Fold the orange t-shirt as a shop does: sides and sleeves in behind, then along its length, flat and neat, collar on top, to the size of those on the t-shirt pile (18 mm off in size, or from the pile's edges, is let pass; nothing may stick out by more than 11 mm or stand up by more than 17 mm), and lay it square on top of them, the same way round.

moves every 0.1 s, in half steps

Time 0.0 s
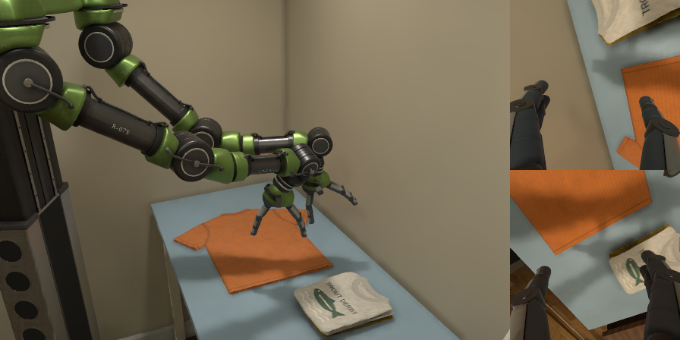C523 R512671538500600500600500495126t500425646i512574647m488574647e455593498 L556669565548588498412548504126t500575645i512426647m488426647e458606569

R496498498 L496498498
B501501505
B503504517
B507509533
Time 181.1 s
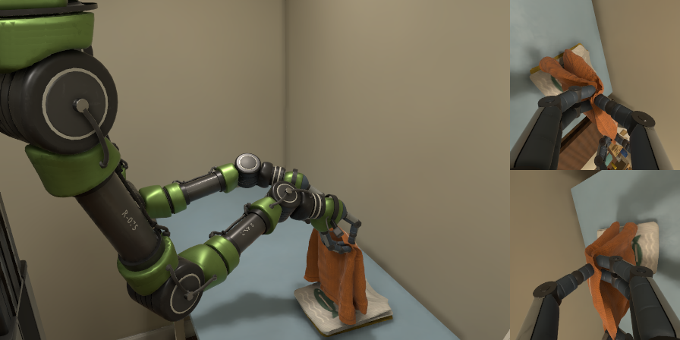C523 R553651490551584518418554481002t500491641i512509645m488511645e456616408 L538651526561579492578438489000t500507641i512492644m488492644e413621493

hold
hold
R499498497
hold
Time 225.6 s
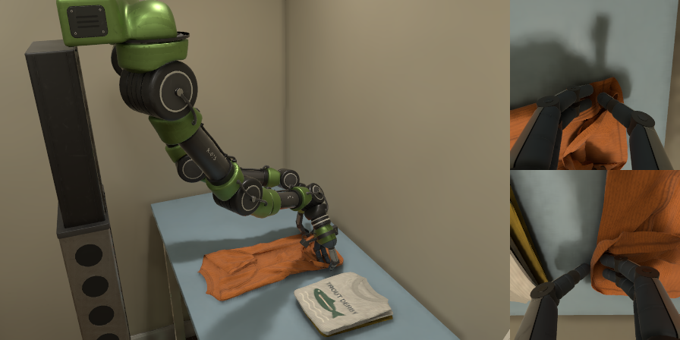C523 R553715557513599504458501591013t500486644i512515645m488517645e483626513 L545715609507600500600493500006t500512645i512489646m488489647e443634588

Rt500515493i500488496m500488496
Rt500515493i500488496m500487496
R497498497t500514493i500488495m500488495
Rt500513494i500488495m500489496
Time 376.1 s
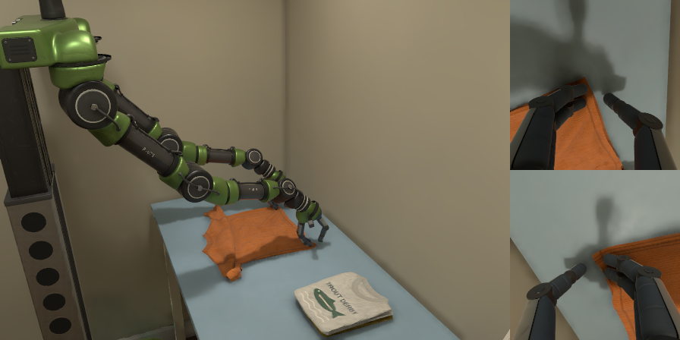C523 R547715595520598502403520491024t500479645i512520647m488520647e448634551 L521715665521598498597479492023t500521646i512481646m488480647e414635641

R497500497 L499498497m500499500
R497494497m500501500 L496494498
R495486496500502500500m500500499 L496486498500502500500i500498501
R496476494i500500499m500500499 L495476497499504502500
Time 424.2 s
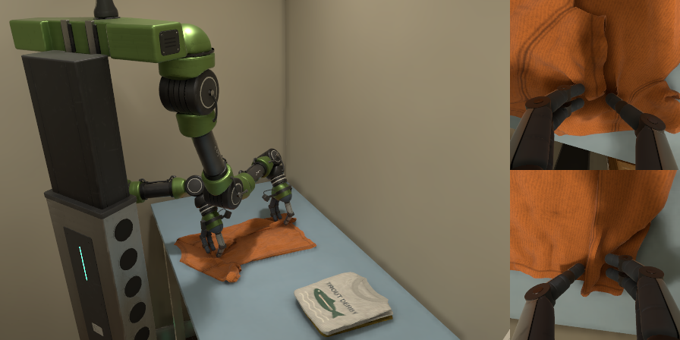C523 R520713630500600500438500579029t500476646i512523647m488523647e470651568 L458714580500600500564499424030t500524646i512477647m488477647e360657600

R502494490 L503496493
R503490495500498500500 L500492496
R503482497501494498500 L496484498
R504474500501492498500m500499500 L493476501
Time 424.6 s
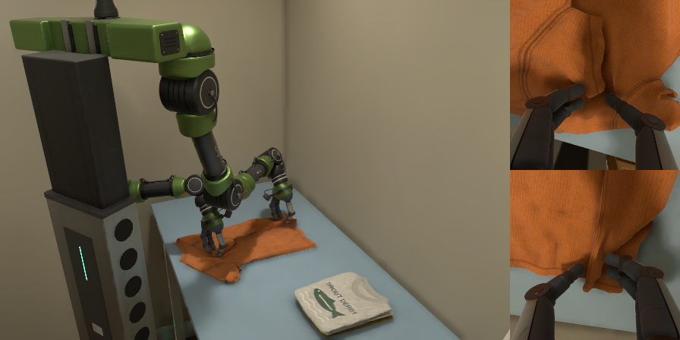C523 R521711630500600500437500578029t500476646i512523647m488523647e470651567 L458712579501600500564499423030t500524646i512477647m488477647e361657600

R506468501500490500500 L493470506500498500500
R508466502500490500500t500501500i500499500 L492468507
R511466505500490500500 L492468512500496500500
R513468506500488500500m500499500 L492466516
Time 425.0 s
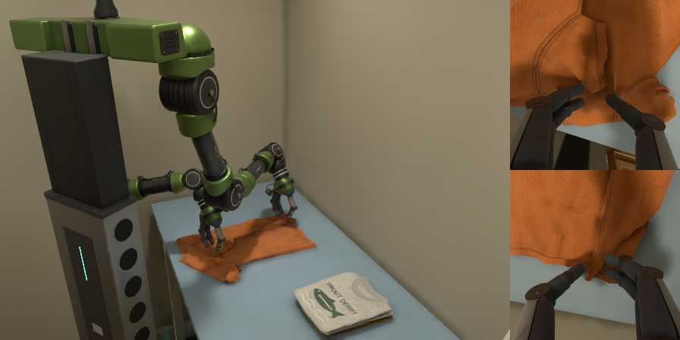C523 R522706630500600500432500574028t500477646i512522647m488522647e470651567 L457707581501600499566499424030t500524646i512477647m488477647e360657600

R514468509500488500500t500501500i500499500 L490464531500494500500
R515468511500488500500 L486464544500494500500t500499500i500501500m500501500
R517466517500488500500t500501500i500499500m500499500 L483464560502492501500
R516468518500488500500 L480466568502492501500
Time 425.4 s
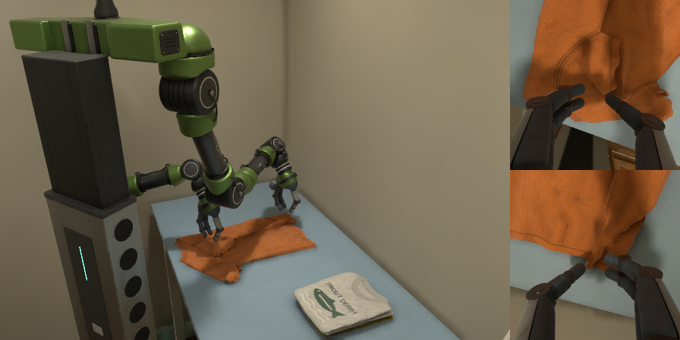C523 R525700633500600500427500568026t500478646i512521647m488521647e471651568 L455701589501600500568499427028t500523646i512478647m488478647e358657599

R514474517500490500500t500501500i500499500m500499500 L482472562502492501500
R510482511 L487478547500494500500
R506490507501496498500 L492488527
R502494501
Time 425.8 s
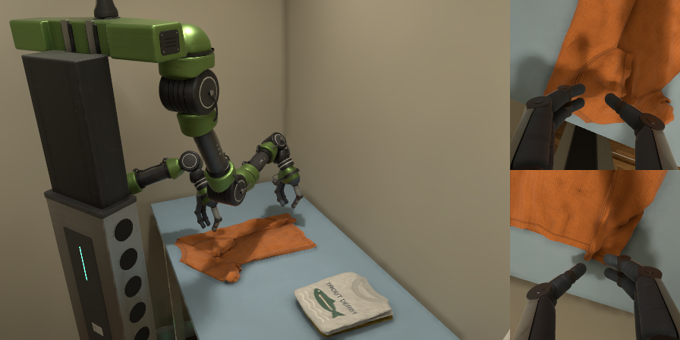C523 R527698635500600500425500566025t500479646i512520647m488520647e473649570 L454698597501600499571499429028t500523646i512478647m488478646e356657599

hold
R499498497500500500500
hold
hold
R496500498t500499500m500501500 L502500501500498500500t500501500i500499500m500499500
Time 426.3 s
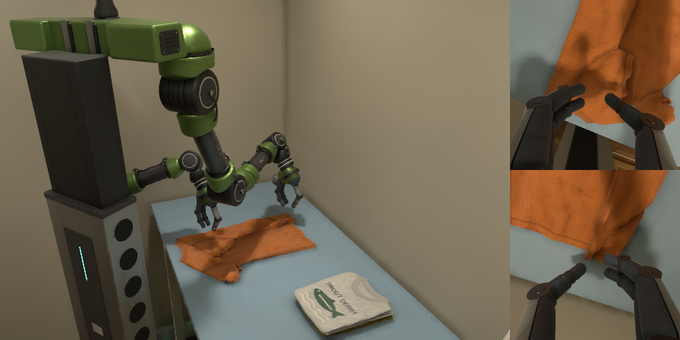C523 R527698635500600500424500565025t500479646i512520647m488520647e473650570 L453698597501600500571499429028t500523646i512478647m488478646e356657599

R496502498499502502500t500497500i500503500m500503500 L507500503502496501500t500504500i500496500m500496500
R494504495501506503500 L516504508502494501500t500505500i500495500m500495500
R494506493501510503500t500497500i500504500m500503500 L524506511502492501500i500497500
R492510490503514503500t500495500i500505500m500505500 L532510517501488503500t500508500i500493500m500492500
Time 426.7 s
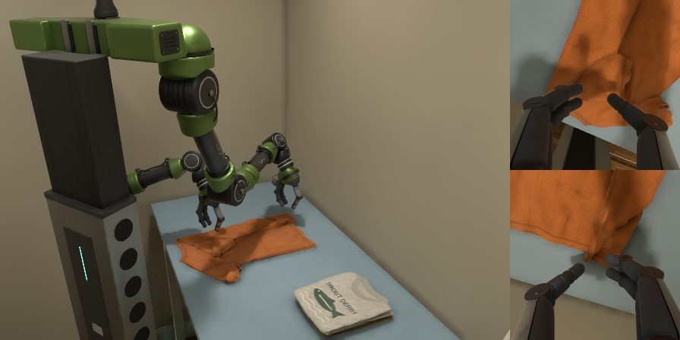C523 R526698634499600500426499567030t500476646i512523647m488523647e473650570 L456698598500600500573500431036t500527646i512474647m488474647e359657599

R490512489503516503500t500497500m500504500 L536512521503486503500t500504500i500496500m500496500
R490514489503516503500t500494500i500506500m500506500 L538514522503484503500t500510500i500490500m500490500
R489516490504516502500t500497500i500503500m500503500 L538516522504484502500t500503500i500496500m500497500
R489518490504516502500t500494500i500506500m500506500 L535518520504486502500t500510500i500490500m500490500
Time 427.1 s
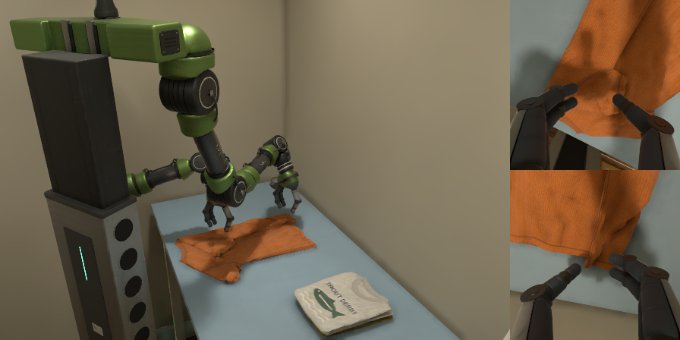C523 R525701633497600502433497574041t500470646i512529647m488528647e472650569 L462701602498600501578503438052t500535646i512466647m488466647e365657600

R489518490504514502500t500497500i500503500m500503500 L531518519504486502500t500503500i500496500m500497500
R491518491503512503500t500494500i500506500m500506500 L528518515502488501500t500509500i500490500m500490500
R493520492503510503500t500497500i500503500m500503500 L525520514502490501500t500503500i500496500m500496500
R494520493502508501500t500496500i500505500m500505500 L521520512502492501500t500507500i500492500m500492500
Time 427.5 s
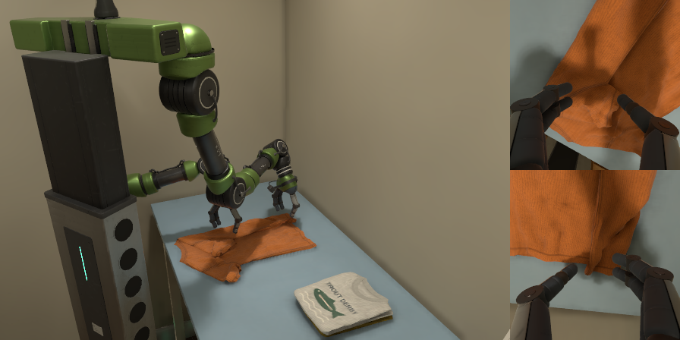C523 R524704631496600504439494579051t500465646i512534647m488533647e472651568 L468704605497600503583504444067t500542646i512458647m488459647e370657601

R494522493502508501500t500497500 L515522509502494501500t500504500i500497500m500496500
R495522496 L510522507t500505500i500495500m500495500
R497522497 L507522503500496500500
R498522499 L504522502
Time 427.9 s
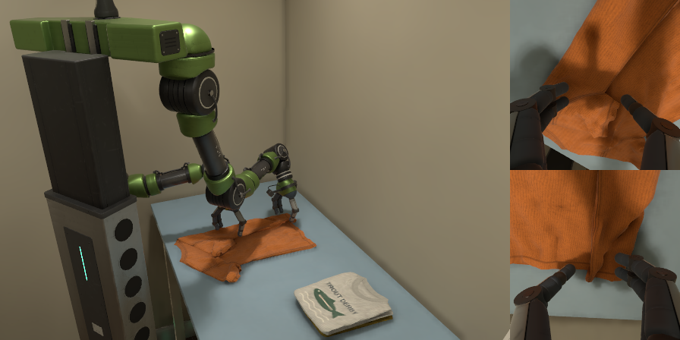C523 R523708631496600505442493581057t500463646i512537647m488536647e472651567 L470708606496600503584505446076t500547646i512454647m488454647e372657601

R498524499 L500524500
R498524499 L498526499
R498524499 L498526499
R498522499 L498524499
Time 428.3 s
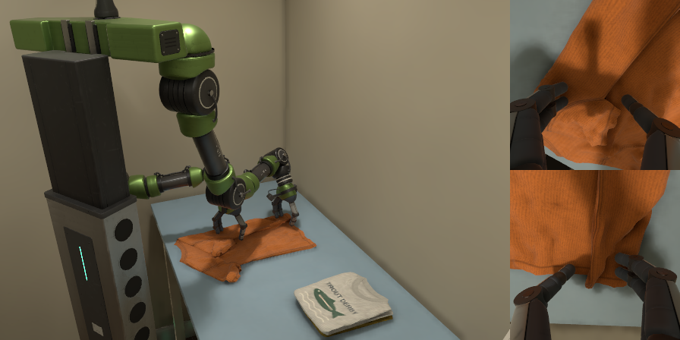C523 R523713631496600505442493581057t500462646i512537647m488536647e472651567 L470713607496600503585505447078t500548646i512453647m488453647e372657601

R498520499 L498520499
R498514499 L498516499
R498510499t500498500i500502500m500502500 L498510499t500502500i500498500m500498500
R497504501500502500500 L497504501500504500500
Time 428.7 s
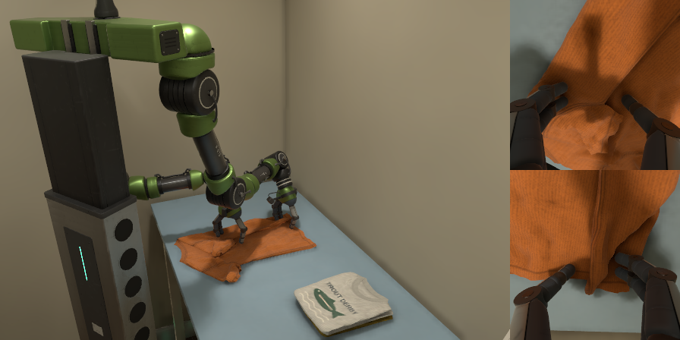C523 R523716631496600505442493581057t500462646i512537647m488537647e472651568 L471716607496600503585505447078t500548646i512453647m488453647e372657601

R497502501500504500500t500496500i500503500m500504500 L497502503500506500500t500504500i500497500m500497500
R497502503t500496500m500503500 L496502505500508500500
R497502503500504500500t500494500i500504500m500504500 L496502505500508500500t500505500i500497500m500496500
R497502503498504499500t500494500 L496502505500508500500t500505500m500497500
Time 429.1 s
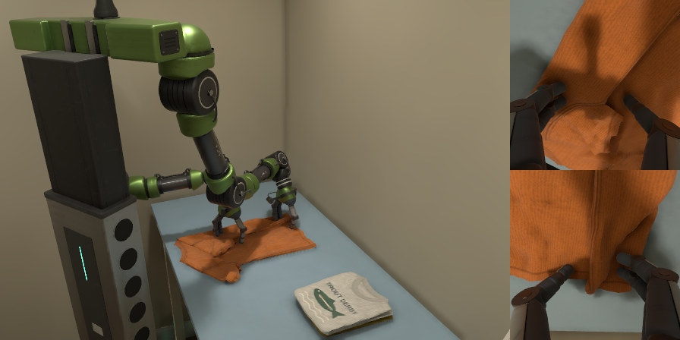C523 R523716632496600505443494582063t500459645i512540647m488540647e472650568 L470716607496600503583505444084t500551646i512450647m488450647e372657601

R497502503t500493500i500504500m500503500 L497502503500508500500t500506500i500496500m500496500
R497502503500504500500t500493500m500503500 L497502503500508500500t500505500
R497500503t500493500i500504500m500505500 L497500505500508500500t500506499i500496500m500496500
R497500503500504500500t500494500i500504500 L497500505500508500500t500505499i500496500
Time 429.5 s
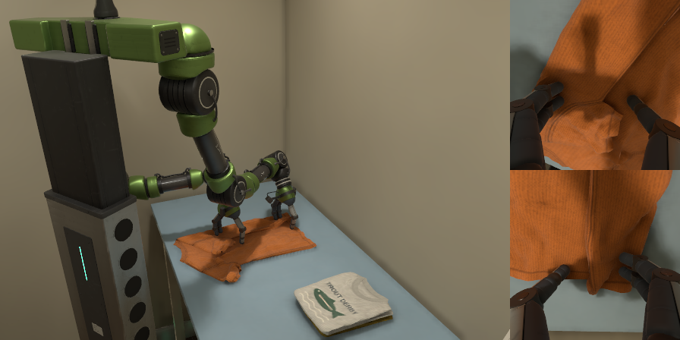C523 R522716632497600505445494583072t500454645i512543647m488543647e473650569 L470716608497600503580504440093t500557646i512447647m488447647e373657601

R497500503t500493500i500504500m500505500 L497500505500508500500t500506499i500494499m500496500
R497500503m500503500 L496500505500506500500
R497500503500502500500t500494500i500504500m500503500 L496500505500506500500t500504500i500494499m500496500
R497500503500502500500i500503500 L496500505500506500500t500503500i500497500
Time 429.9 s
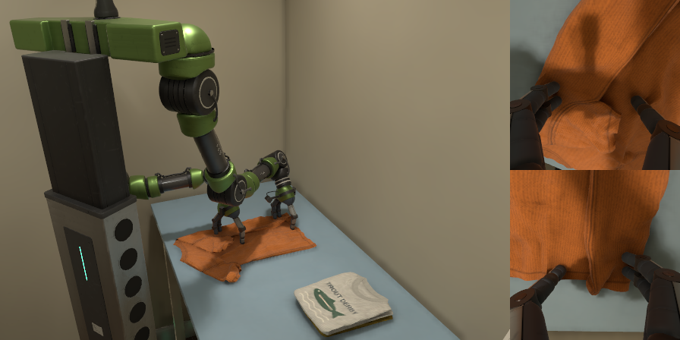C523 R522716633497600504446495584082t500448645i512546647m488547647e473650570 L469716609497600502578504437103t500562645i512441646m488443647e373657601

R497500503500504500500t500495500i500504500m500503500 L496500505500506500500t500504500i500497500m500496500
R497500503 L496500505500506500500t500502500i500499500
R497500503t500498500 L497500503500506500500
Ri500499500m500499500 Lm500498499
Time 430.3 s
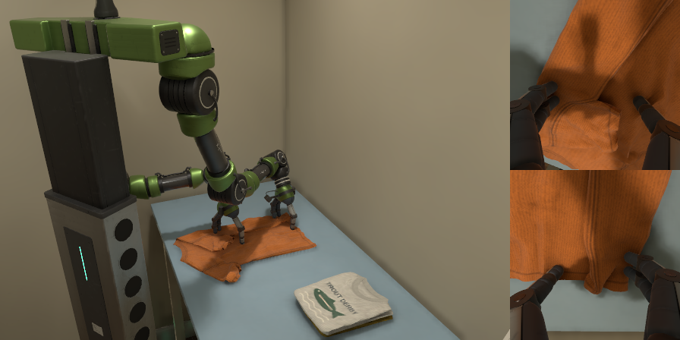C523 R522716634497600504448495585088t500444645i512550647m488550647e473649571 L469716610497600502575504434109t500565645i512439646m488440647e373657602

Rt500506501i500496500m500496500 L499500502t500499500
Rt500511501i500492500m500492500 Lt500498500
R498500499500500500500t500515500i500490500m500490500 Lt500497501
Rt500511500i500493500m500493500
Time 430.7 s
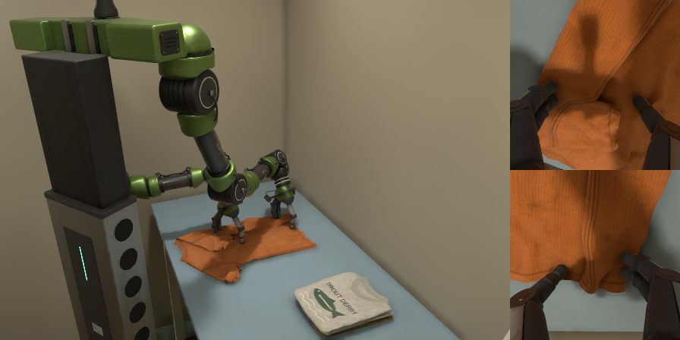C523 R522716634497600504448495585074t500452646i512543647m488543647e473649571 L469716610497600502575504434108t500564645i512439646m488439646e373657602

Rt500507499i500494499m500494499 Lm500501500
Rt500505499i500495499m500495499 Lt500498501
Lt500497500
Rt500503500i500496500m500497500
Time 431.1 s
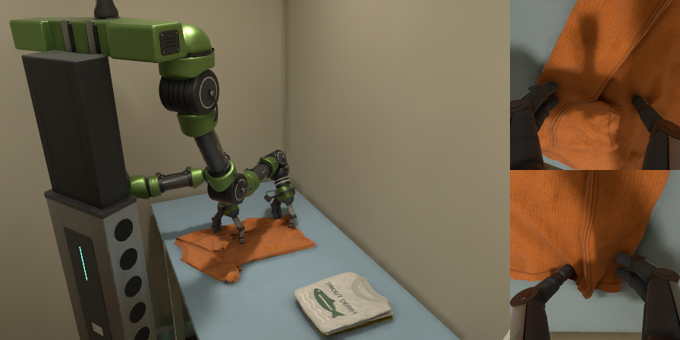C523 R522716634497600504448495585059t500461645i512537646m488536646e473649571 L469716611497600502575504434105t500562645i512439646m488439646e373657602

Rm500497500
hold
hold
hold
hold
Lt500499501
Lt500500501
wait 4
R500498500t500499500m500501500 L498498499
R500494500t500497501i500504501m500504501 L498496499
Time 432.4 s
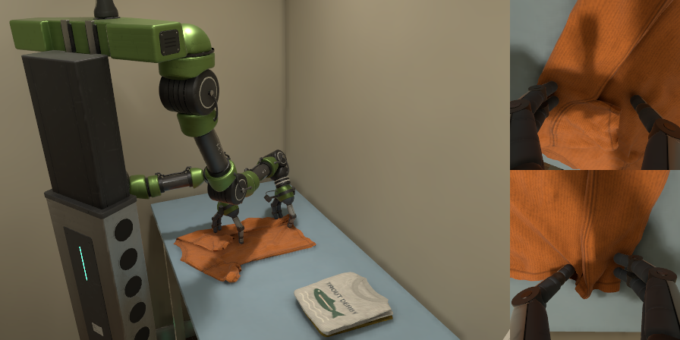C523 R522716634497600504448495585057t500461645i512535646m488535646e473649571 L469716611497600502575503434105t500562646i512439646m488439646e373657602

R498488499t500494501i500508501m500509501 L498490499
R498482499t500493500i500510500m500510500 L499484497t500500499
R498478499 L499478497
R498474499 L499474497
